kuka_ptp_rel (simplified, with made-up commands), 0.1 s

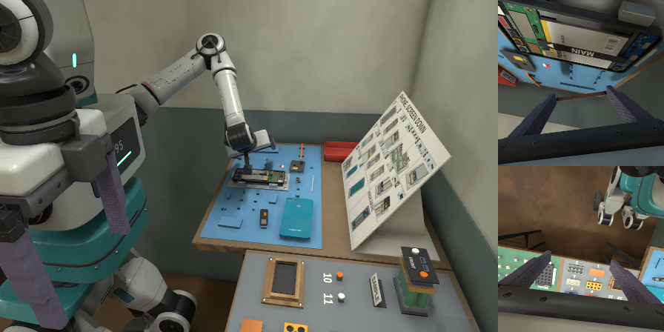R joints 10 134 22 108 -37 101 -152, 292 -330 286, 0 0 -100, 0 100 0, 128. L joints 126 40 -143 123 -102 104 -1, 385 427 54, 5 82 -57, -95 -14 -29, 110. Torso joints 247. Base. Camera 522 -582 568, -14 86 -49, 99 14 -3

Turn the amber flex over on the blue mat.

L: PTP_REL {A1 -0.92, A2 -0.54, A3 -0.55, A4 -0.28, A5 -0.45, A6 -0.77, A7 -4.66}
L: GRIP(107.3)
